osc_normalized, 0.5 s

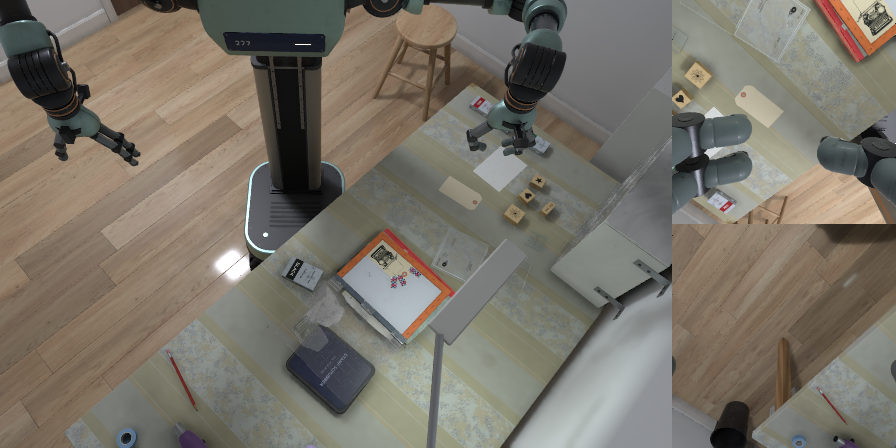R 411 -361 405, 0 0 -100, 0 100 0, 126, tips 0 -75 146, 12 74 147, -12 74 147. L 396 476 424, 0 0 -100, 0 -100 0, 34, tips 0 26 129, 12 -25 130, -12 -25 130. Camera 1002 113 1242, -46 3 -89, 0 100 3

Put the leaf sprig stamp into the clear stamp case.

[-0.001, 0.001, -0.003, 0.000, 0.000, 0.000, -1.00, 0.000, 0.000, 0.000, 0.000, 0.000, 0.000, 0.000, 0.000, 0.000, -0.016, -0.079, -0.224, 0.021, 0.035, 0.132, 0.46, 0.000, 0.000, 0.000, 0.000, 0.000, 0.000, 0.000, 0.000, 0.000]
